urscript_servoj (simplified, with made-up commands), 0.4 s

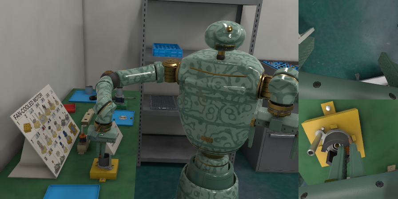R joints 91 50 -86 90 -136 105 -24, 563 -321 81, 3 -9 -100, 51 -85 10, 7. L joints 117 58 -86 108 148 -129 98, 480 287 269, 0 0 -100, 0 100 0, 110. Torso joints 233. Base. Camera 1313 308 672, -83 -45 -33, -50 87 5
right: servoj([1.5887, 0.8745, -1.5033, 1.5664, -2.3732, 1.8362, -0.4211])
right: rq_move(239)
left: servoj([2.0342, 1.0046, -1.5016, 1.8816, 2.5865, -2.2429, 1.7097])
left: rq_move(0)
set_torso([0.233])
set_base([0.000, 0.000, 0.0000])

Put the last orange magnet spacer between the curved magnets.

right: servoj([1.5827, 0.8801, -1.4994, 1.5716, -2.3742, 1.8252, -0.4156])
right: rq_move(205)
